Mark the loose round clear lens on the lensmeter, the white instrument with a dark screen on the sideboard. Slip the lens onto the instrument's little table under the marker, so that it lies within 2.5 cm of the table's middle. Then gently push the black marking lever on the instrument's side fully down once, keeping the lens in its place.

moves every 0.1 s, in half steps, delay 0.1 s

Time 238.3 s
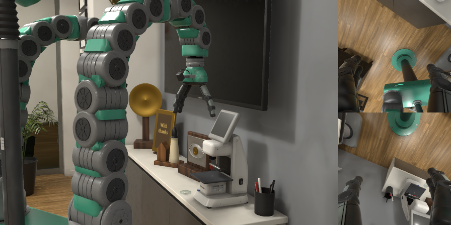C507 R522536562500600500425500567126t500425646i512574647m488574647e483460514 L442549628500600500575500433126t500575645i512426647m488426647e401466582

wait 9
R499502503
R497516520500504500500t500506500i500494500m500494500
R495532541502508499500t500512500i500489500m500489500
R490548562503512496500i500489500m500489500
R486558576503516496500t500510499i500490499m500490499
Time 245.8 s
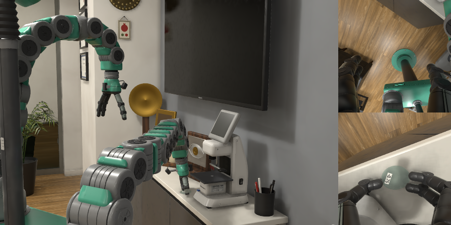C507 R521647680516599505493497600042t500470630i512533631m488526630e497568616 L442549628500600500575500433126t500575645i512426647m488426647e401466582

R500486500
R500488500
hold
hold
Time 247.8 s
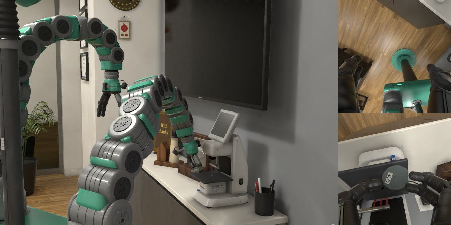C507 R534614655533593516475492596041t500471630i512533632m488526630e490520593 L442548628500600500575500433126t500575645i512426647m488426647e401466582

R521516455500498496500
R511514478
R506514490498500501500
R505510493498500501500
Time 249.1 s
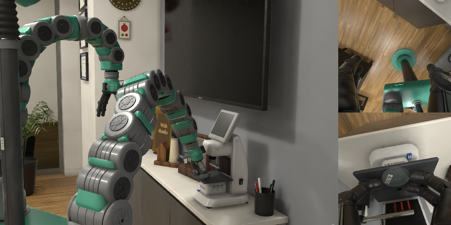C507 R538618647535592517473492596041t500471630i512533632m488526630e490518588 L442549628500600500575500433126t500575645i512426647m488426647e401466582

Rt500496501i500502503m500506502
hold
hold
Rt500496505i500505506m500506505
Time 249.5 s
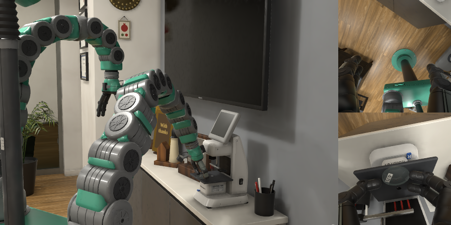C507 R538617647534592517473492596048t500467630i512534634m488531631e490518588 L442549628500600500575500433126t500575645i512426647m488426647e401466582

R500498500t500497504i500506507
R500496500i500508507
Ri500509506
R500502500i500508504m500500501
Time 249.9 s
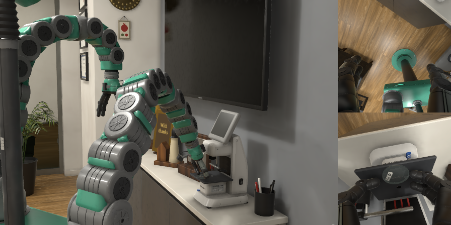C507 R538616647534592517473492596056t500464635i512537640m488537636e490517588 L442549628500600500575500433126t500575645i512426647m488426647e401466582

Ri500507503
R496504500499500498500i500506501m500499499
R484506495500500496500i500504500
R475506491501500497500t500503495i500497494m500495494
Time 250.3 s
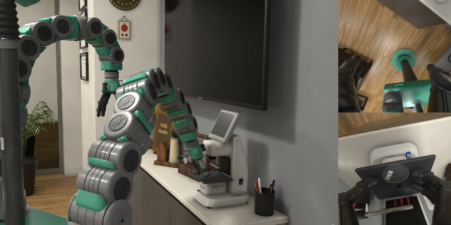C507 R538616646535592518473491596058t500464635i512541642m488536636e488516587 L442549628500600500575500433126t500575645i512426647m488426647e401466582

R473508487499500503500i500488489m500495495
R480508488499500507500t500508496i500486490m500491496
R489506492504500507500t500508498i500488493m500489498
R494502497507500505500i500490497m500489499
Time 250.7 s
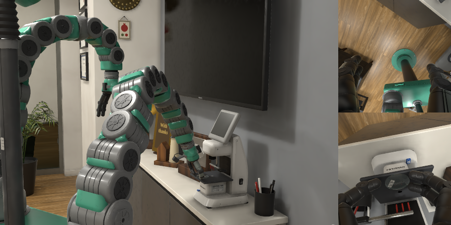C507 R533617644533593519474490596044t500469630i512530632m488529631e486515586 L442549628500600500575500433126t500575645i512426647m488426647e401466582

R497500499t500504500i500494500m500495500
Rt500503500i500495500m500496500
Rt500505500i500496500
Ri500500499m500499499
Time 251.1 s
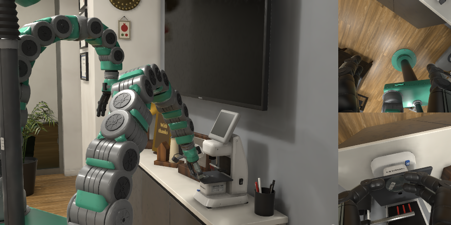C507 R532617644531593522474486596030t500475629i512523631m488521631e487514585 L442549628500600500575500433126t500575645i512426647m488426647e401466582

Rt500500501i500498500m500499500
Rt500499500i500499500
Rt500500501
R504502503t500502499m500499500
R507502505t500504498i500498499m500497499
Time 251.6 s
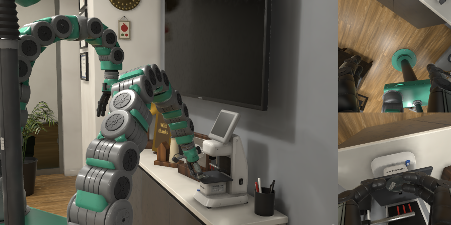C507 R533618644531593522474487596026t500477630i512521630m488520630e487515585 L442549628500600500575500433126t500575645i512426647m488426647e401466582

R510502506503500496500t500502499i500499500m500501500
R514502509505500493500m500501500
R516502509506500490500t500499501
R518500508507500487500
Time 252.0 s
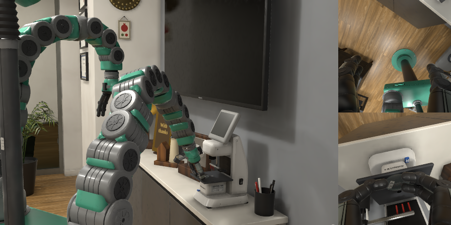C507 R536618646535590524473485595023t500480629i512520630m488520630e486516586 L442549628500600500575500433126t500575645i512426647m488426647e401466582

R521500509506500486500
R524500510508502485500i500501501
R521500509508502485500
R518502508506500486500
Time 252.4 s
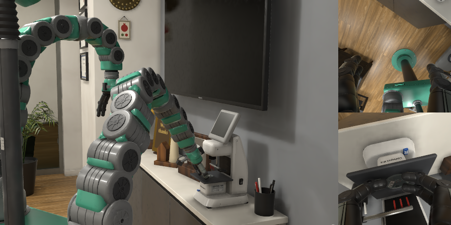C507 R540618648543586528473483595024t500479629i512520630m488520630e484519586 L442549628500600500575500433126t500575645i512426647m488426647e401466582

R514502509505500488500
R510502506505500493500
hold
hold
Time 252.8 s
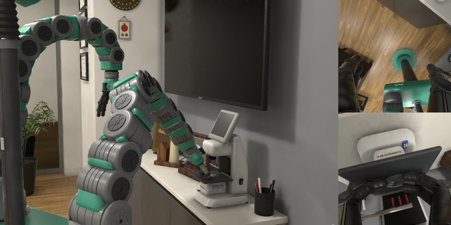C507 R543618650549581531471482594024t500479629i512520631m488520630e480522587 L442549628500600500575500433126t500575645i512426647m488426647e401466582

hold
R492492493495500507500t500497501i500503500m500503501
R484482486489498513500i500504500
R483468473489490508500t500493500i500507499m500507500
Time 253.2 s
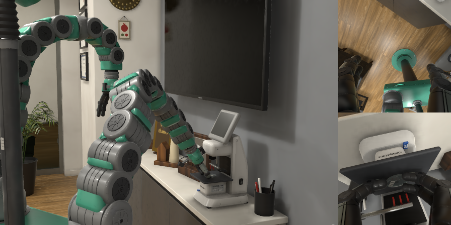C507 R541616648545585528471484594028t500477630i512522631m488522631e482519586 L442549628500600500575500433126t500575645i512426647m488426647e401466582

R493458456492482502500t500498500i500502500m500502500
R504456448498476492500t500494500i500506500m500506500
R515456451502474483500t500499500i500501500m500501500
R521460450504472478500t500494500i500506500m500507500
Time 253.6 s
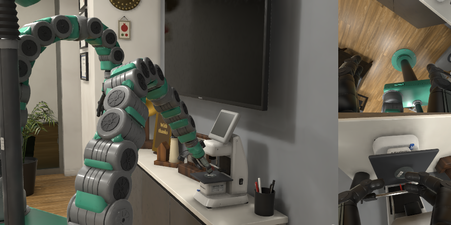C507 R541608639544584532458487590037t500472630i512527631m488526631e482510579 L442548628500600500575500433126t500575645i512426647m488426647e401466582

R526464450506472477500t500499500i500501500m500501500
R531466456506470481500t500495501i500506502m500506502
R538474464506468486500t500499501i500501500m500501500
R546482476505466488500t500495503i500506504m500506504
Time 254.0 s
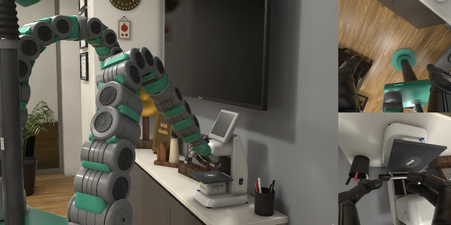C507 R548600629547574548435492576046t500468630i512531632m488531632e486502564 L442549628500600500575500433126t500575645i512426647m488426647e401466582

R552490486502466492500t500494506i500506506m500506506
R551498493501468497500m500506505
R547502500502470499500
R547502502502474499500
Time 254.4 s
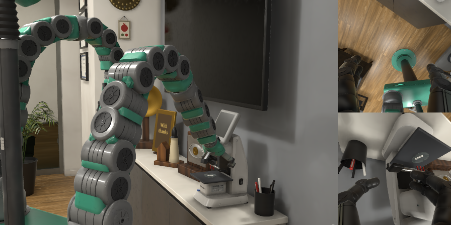C507 R557599628538572558421493560057t500463636i512537637m488537637e503501555 L442549628500600500575500433126t500575645i512426647m488426647e401466582

R544500502502476499500
R536502499500480500500
R520504499500488500500
hold
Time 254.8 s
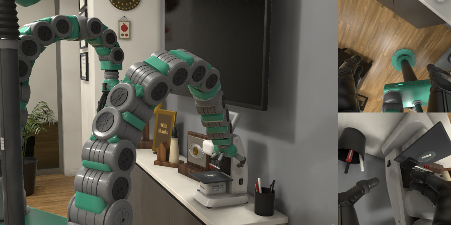C507 R565599628528572564412493546058t500462637i512537638m488537637e528507540 L442549628500600500575500433126t500575645i512426647m488426647e401466582

hold
R500502500
hold
hold
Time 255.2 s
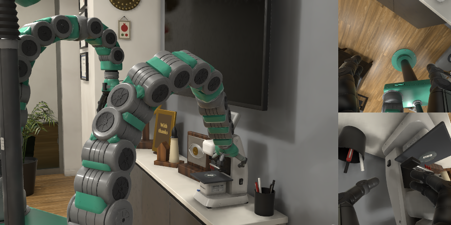C507 R565599628528572564411493546058t500462637i512537638m488537637e528507540 L442549628500600500575500433126t500575645i512426647m488426647e401466582

R500502500
R500508500
R500516500
R500522500
R500524500
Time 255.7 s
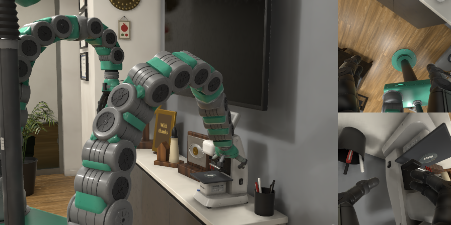C507 R565602628528572564412494546058t500462637i512537638m488537637e528509542 L442549628500600500575500433126t500575645i512426647m488426647e401466582

R500524500
R500522500
R500516500i500500499
R500512500
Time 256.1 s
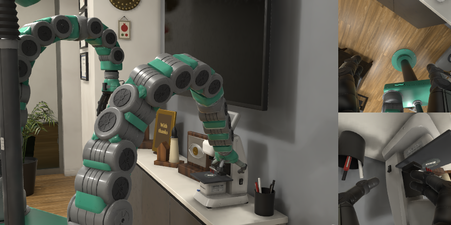C507 R565606628528572564412493546058t500462637i512537638m488537637e528510543 L442549628500600500575500433126t500575645i512426647m488426647e401466582

R500510500
Ri500499500
hold
hold
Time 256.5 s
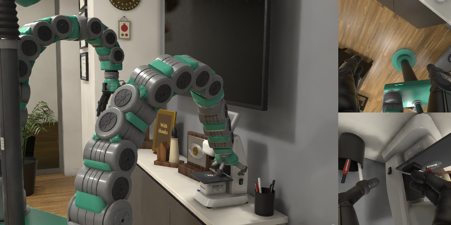C507 R565608628528572564412493546058t500462636i512538636m488537637e529511544 L442549628500600500575500433126t500575645i512426647m488426647e401466582

R500494500i500499501
R500486500i500498501
R500476500
R499468498t500498503i500501505m500503504
R495458487t500497503i500502505
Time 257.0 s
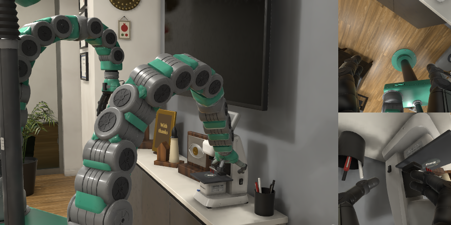C507 R565604628528572564412493546058t500462636i512537637m488537637e528509542 L442549628500600500575500433126t500575645i512426647m488426647e401466582

R490450473i500503505
R485444456t500495506i500506507m500503506
R481440442t500499502i500502501m500501502
R478440437t500495505i500506503m500506505
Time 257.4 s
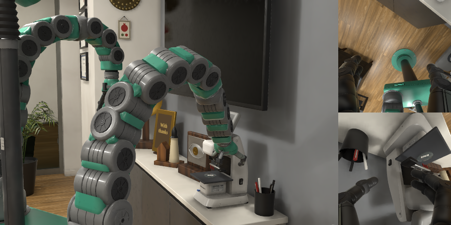C507 R563593621529571564412494546068t500457642i512542645m488542643e524500531 L442548628500600500575500433126t500575645i512426647m488426647e401466582

R479440439t500500502i500500501m500501502
R483446448t500493503i500506502m500506503
R486460460t500491501i500508501m500508501
R490478476
